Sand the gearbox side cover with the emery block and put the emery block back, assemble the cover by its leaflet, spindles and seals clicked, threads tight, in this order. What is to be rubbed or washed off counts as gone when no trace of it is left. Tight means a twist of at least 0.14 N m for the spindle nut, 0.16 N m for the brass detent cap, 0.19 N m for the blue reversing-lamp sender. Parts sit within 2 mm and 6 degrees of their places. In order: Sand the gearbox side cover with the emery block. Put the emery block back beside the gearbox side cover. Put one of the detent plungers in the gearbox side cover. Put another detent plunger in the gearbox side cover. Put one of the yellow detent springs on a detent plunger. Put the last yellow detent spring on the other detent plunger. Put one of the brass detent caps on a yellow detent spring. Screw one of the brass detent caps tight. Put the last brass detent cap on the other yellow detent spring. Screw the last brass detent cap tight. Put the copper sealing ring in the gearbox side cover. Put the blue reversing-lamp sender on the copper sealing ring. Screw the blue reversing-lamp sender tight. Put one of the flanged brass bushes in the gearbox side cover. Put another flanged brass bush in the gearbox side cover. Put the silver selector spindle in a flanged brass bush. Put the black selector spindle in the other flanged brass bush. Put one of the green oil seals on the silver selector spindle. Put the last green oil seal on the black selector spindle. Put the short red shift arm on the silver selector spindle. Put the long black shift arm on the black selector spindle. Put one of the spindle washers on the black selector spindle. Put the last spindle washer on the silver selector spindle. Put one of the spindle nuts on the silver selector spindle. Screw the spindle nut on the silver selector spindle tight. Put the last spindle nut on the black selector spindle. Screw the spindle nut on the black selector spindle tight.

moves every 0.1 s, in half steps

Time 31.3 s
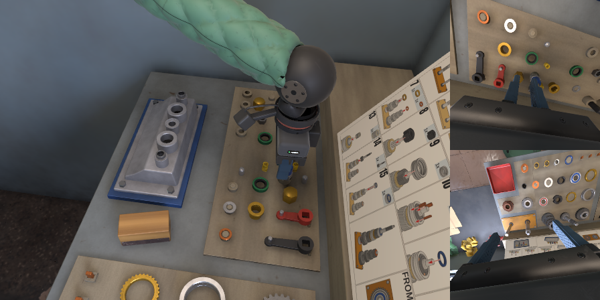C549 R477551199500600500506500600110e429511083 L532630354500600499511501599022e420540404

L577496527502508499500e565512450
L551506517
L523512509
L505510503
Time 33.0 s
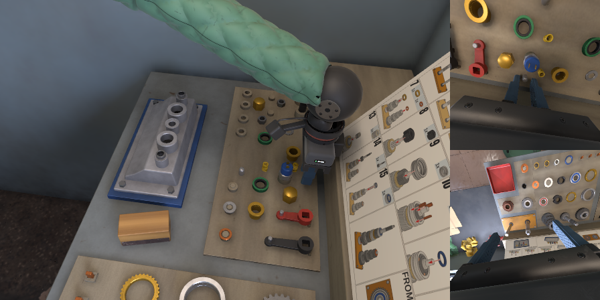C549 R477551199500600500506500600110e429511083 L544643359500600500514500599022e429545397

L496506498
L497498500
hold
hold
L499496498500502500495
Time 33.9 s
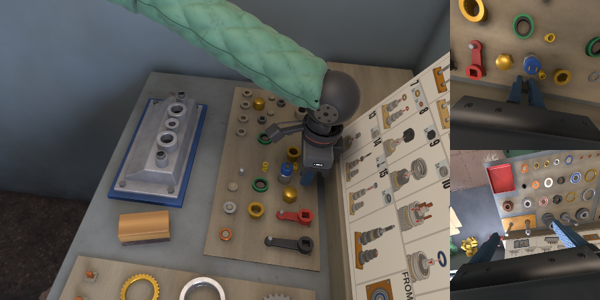C549 R477551199500600500506500600110e429511083 L544645359500600500514500599014e429546397

L499494498502500499496
L499494498
L497496497500500500497
hold
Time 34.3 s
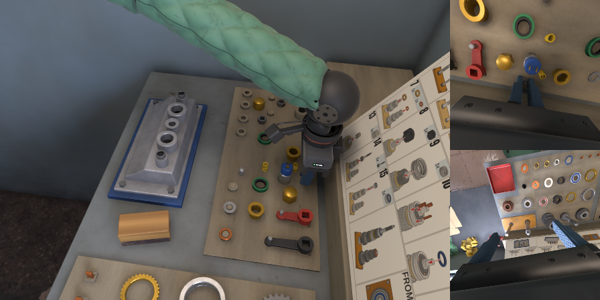C549 R477550199500600500506500600110e429511083 L544645359500600500514500599011e429546397

L497496500
L497494500500500500497
L497484500
L499470498
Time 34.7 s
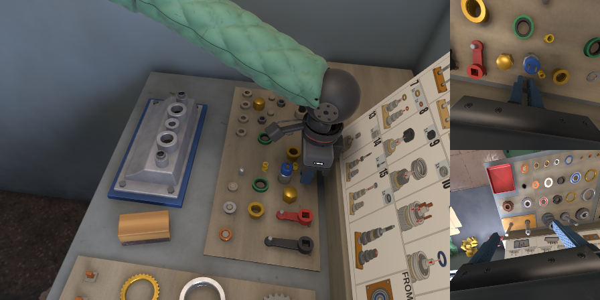C549 R477551199500600500506500600110e429511083 L544644359500600500514500599011e429546397

L499442498
L493420498500502500500e503476497
L472416498500512500500e488474510
L446430498500522500500e468480524
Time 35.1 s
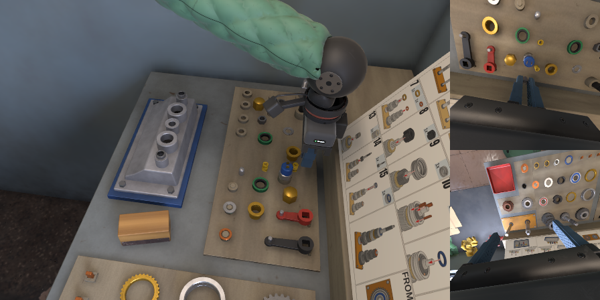C549 R477551199500600500506500600110e429511082 L540628359500600500520500598011e425540400

L428456501500528500500e456488532
L418476501500532500500
L415488501501534502500
L413492500501536502500
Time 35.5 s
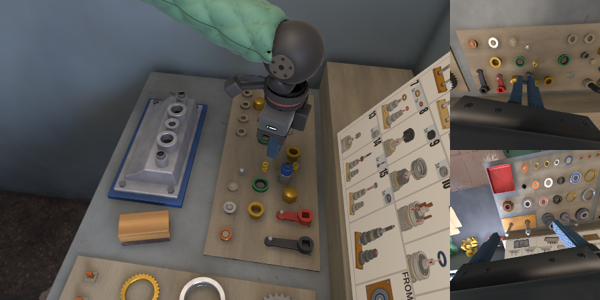C549 R477550199500600500506500600110e429511083 L523624359501600500543499590011e411539410

L414490497500536500500
L412490498498534501500e449502527
L412490501500536503500
L413490500501536502500
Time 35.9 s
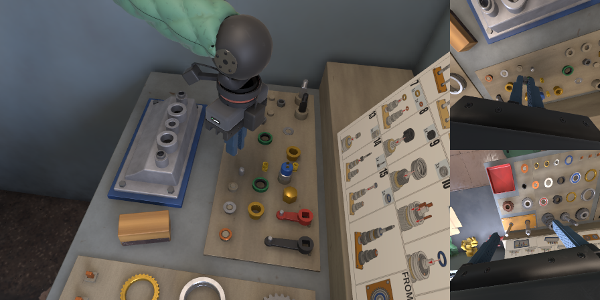C549 R477550199500600500506500600110e429512082 L504622359500600500566500575011e396540418

L415490498500534500500
L413490500498534501500
L413490500498534501500
L415490498500534500500
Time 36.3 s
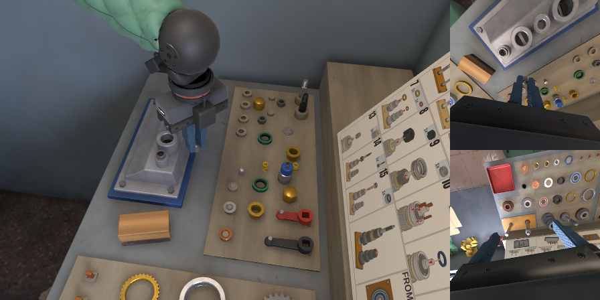C549 R477550199500600500506500600110e429512083 L486621360501600500583500556011e380543424

L419490500501532502500
L425492501501530502500
L445492499500522500500
L467494499498514501500
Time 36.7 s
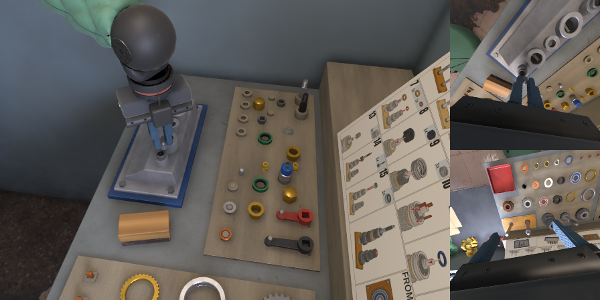C549 R477550199500600500506500600110e429512082 L472620360501600500592499539011e367545427

L485496497
L495496497500502500500
hold
L497496500
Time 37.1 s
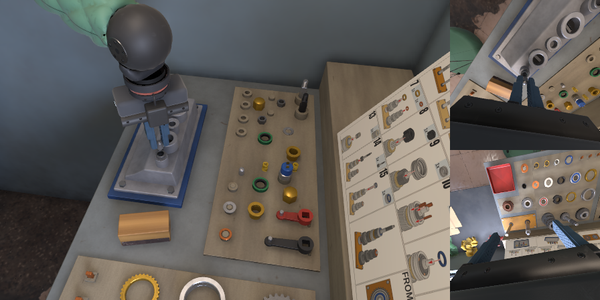C549 R477551199500600500506500600110e429512083 L471620360500600500593500537011e365546427

hold
hold
hold
hold
L497508497
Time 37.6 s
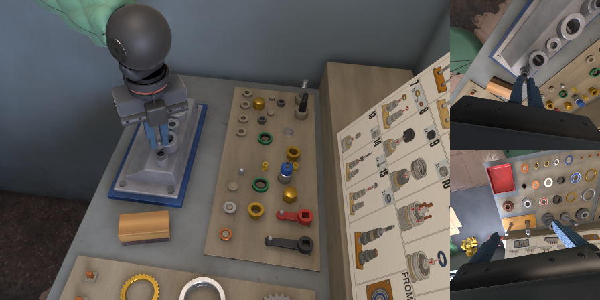C549 R477550199500600500506500600110e429512083 L471620360500600500593500537011e365546427

L496520498
L496522498
L496520498
L496516498
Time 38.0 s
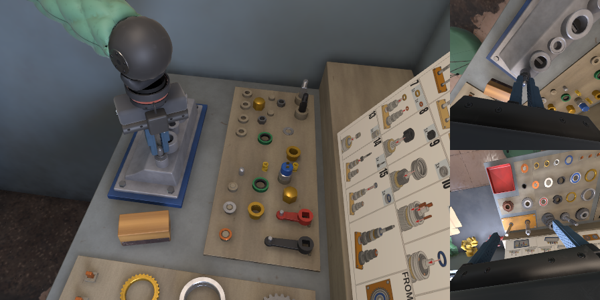C549 R477550199500600500506500600110e429512083 L471625360500600500593500537011e366546427

L497512497
L499506498
hold
hold
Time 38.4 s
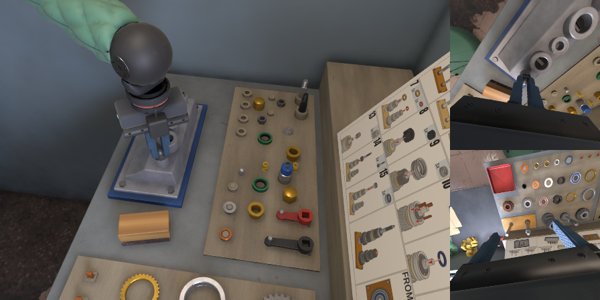C549 R477550199500600500506500600110e429512083 L471626360500600500593500537011e366546427

hold
L497502500500500500511
hold
hold
hold
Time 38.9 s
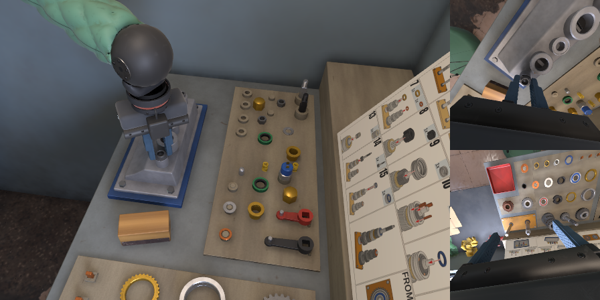C549 R477551199500600500506500600110e430512083 L471627360500600500593500537022e366546427

L497494497
hold
hold
hold
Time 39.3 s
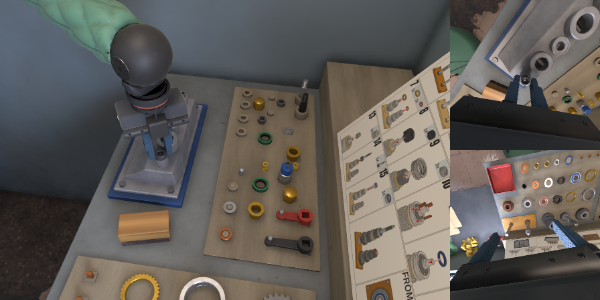C549 R477550199500600500506500600110e429512083 L471627360500600500593500537022e366546427

L499472498
L504452499500502500500
L533460501500514500500e539486491
Re506500508 L564484504500524500500e571480485
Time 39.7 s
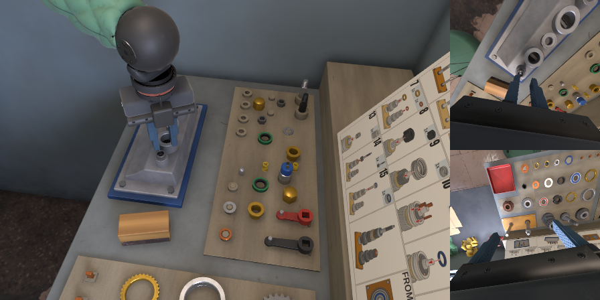C549 R476550199500600500506500600110e429512082 L474621360500600499594500533022e368545427

L583514506500530500500
L589536506502534499500
L586544506502534499500
L585544507502532499500
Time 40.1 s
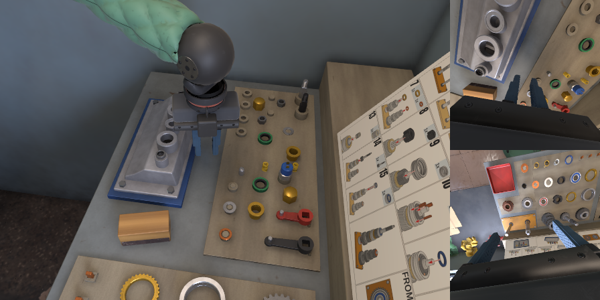C549 R477551199500600500506500600110e429511083 L493627362500600500600500509022e385543422

L582542507502532499500e594498463
L575538505500530500500e584496463
L555526503499522498500
L534518503500514497500
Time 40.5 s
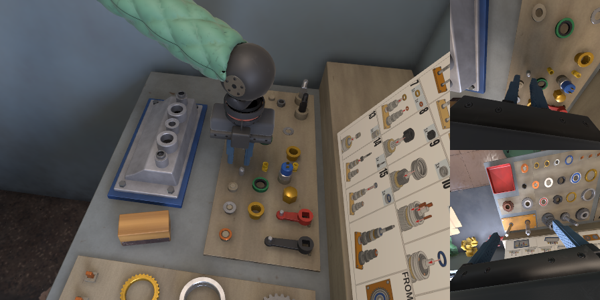C549 R477551199500600500506500600110e429511083 L510637364499600499599501487022e400542416

L514504501
hold
hold
hold
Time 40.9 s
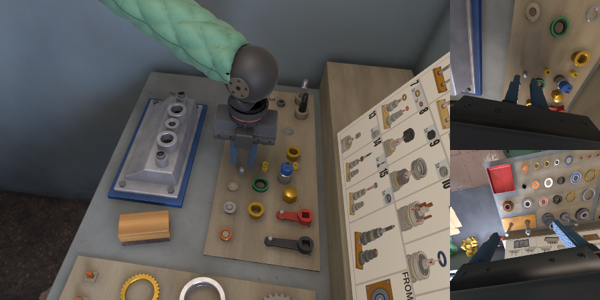C549 R477550199500600500506500600110e429511083 L511637364500600500599500486022e401542415

hold
L499504498500508500500
L499510498500518500500
L497516497500522500500
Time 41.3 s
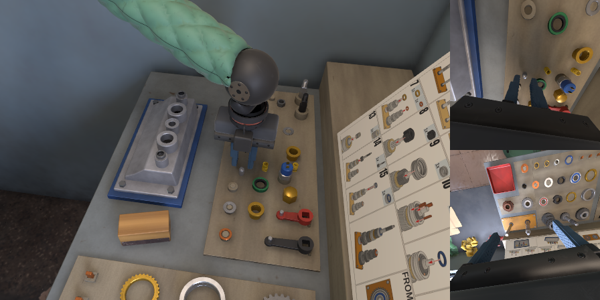C549 R477551199500600500506500600110e429511083 L511639364500600500597500477022e402543415

L496520498500522500500
L496522498500516500500
L497522497
L499510498
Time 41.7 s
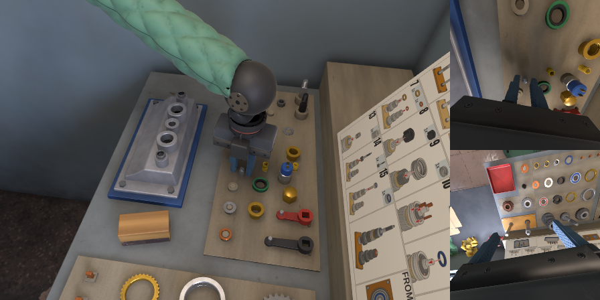C549 R477550199500600500506500600110e429511083 L511645364500600499595500469022e403545415

hold
L497496500
hold
L499496498502500499495
L499496498
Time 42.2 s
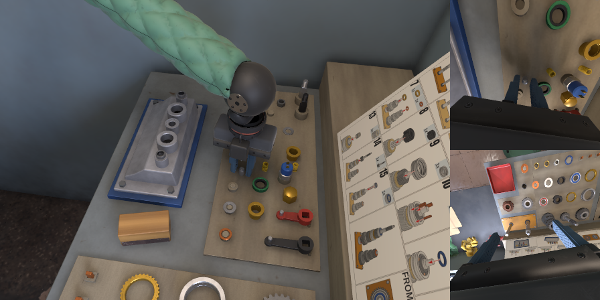C549 R477550199500600500506500600110e429511083 L511645364500600500595500469017e403545415

L497496497500500500495
hold
L497496500500500500497
hold
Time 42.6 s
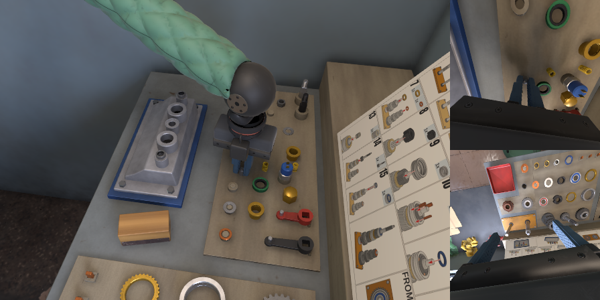C549 R477550199500600500506500600110e429511083 L511645364500600500595500469011e403545415

L499494498500500500497
L499484498
L494474502
L477464522
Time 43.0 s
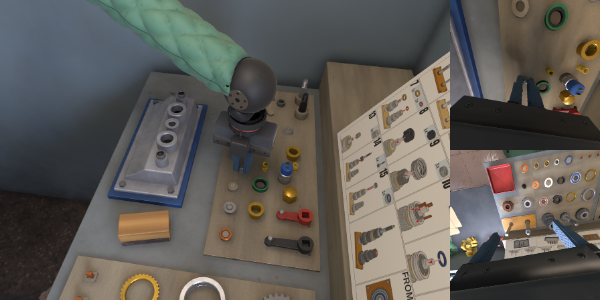C549 R477551199500600500506500600110e429511083 L511642364500600500595500469011e402544415

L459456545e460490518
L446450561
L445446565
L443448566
